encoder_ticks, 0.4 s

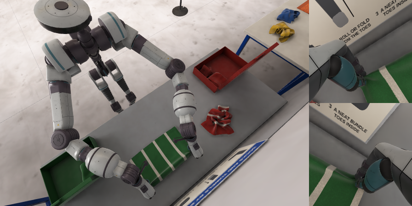R joints 86 31 -70 67 46 -58 40, 952 -195 893, 0 0 -100, 100 0 0, 0, tips 21 44 154, 30 62 155, 7 63 154. L joints 84 28 -65 67 41 -61 40, 953 173 895, 0 0 -100, -100 -1 0, 0, tips 21 -41 154, 30 -61 154, 7 -62 155. Torso joints 499. Base. Camera 942 -53 1988, -38 20 -90, 58 81 -7
3031,2399,1247,2809,2573,1390,2503,0,21,44,154,30,62,155,7,63,154,3003,2368,1307,2810,2517,1352,2503,0,21,-41,154,30,-61,154,7,-62,155,499,0,0,2048

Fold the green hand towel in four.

3030,2431,1253,2880,2566,1356,2529,0,25,78,140,28,40,145,7,53,149,2999,2397,1313,2878,2518,1315,2519,0,25,-76,140,28,-40,145,7,-51,149,499,0,0,2048
